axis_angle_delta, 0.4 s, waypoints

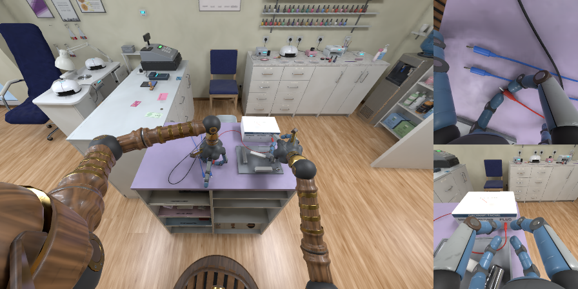R 761 -218 106, 92 13 -38, -16 -73 -66, 35, tips 0 -27 179, 27 0 178, 0 27 178, -27 0 179. L 621 126 1, 0 -1 -100, 4 100 -1, 21, tips 0 20 163, 146 0 158, 0 -20 163, -146 0 157. Base. Camera 116 14 701, 68 12 -72, 17 -98 0

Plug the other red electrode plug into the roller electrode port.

right position: 0.0 0.0 0.0; gripper: 3.5; thumb: 0.0 -0.1 0.0; index: 0.0 0.0 0.0; middle: 0.0 0.0 0.0; ring: 0.0 0.0 0.0
left position: 0.0 0.0 0.0; gripper: 1.0; thumb: 0.0 -0.5 0.0; index: 0.0 0.0 0.0; middle: 0.0 0.5 0.0
base: 0.0 0.0 0.0
